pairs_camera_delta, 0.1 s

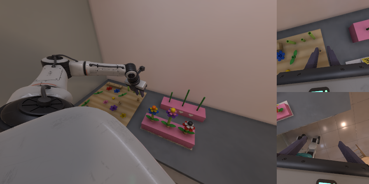R 385 220 65, 0 77 64, 63 50 -60, 128. L 13 18 714, 20 48 85, 86 33 -39, 34. Base. Head 51 40. Camera 550, 0 -77 -64

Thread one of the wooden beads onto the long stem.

R: position x=+0 y=+0 z=+0 | L: position x=-13 y=+5 z=+11 rotation rx=+0.0 ry=-0.5 rz=-0.3 | base forward=+0 left=+0 turn_left=+0.0
